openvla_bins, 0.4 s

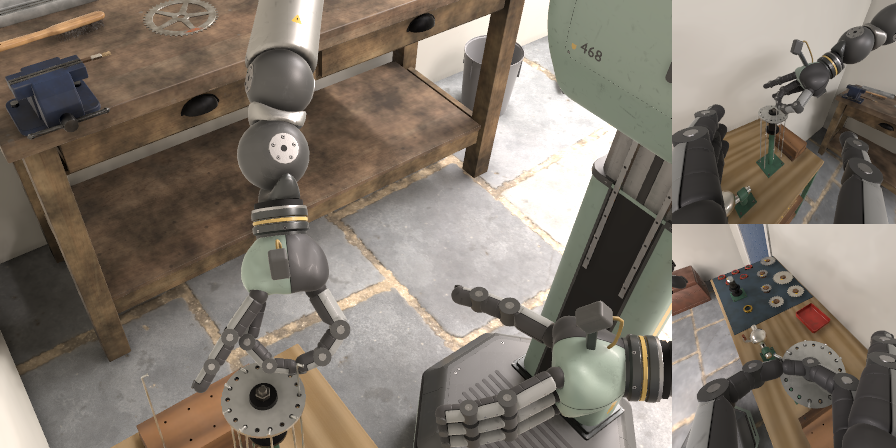R -42 157 721, 11 99 -6, -99 10 -9, 0, tips 0 -10 129, 23 96 135, 0 5 131, -23 96 135. L 122 130 666, -96 -1 28, 19 -72 66, 126, tips 0 76 145, 23 -74 147, 0 -74 147, -23 -74 147. Base. Camera 1761, 1 -70 -72

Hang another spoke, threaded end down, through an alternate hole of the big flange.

128 134 134 128 128 128 0 128 125 130 128 129 128 128 133 132 128 129 127 128 128 128 128 128 128 255 128 128 128 128 128 128 128 128 128 128 128 128 128 128 128
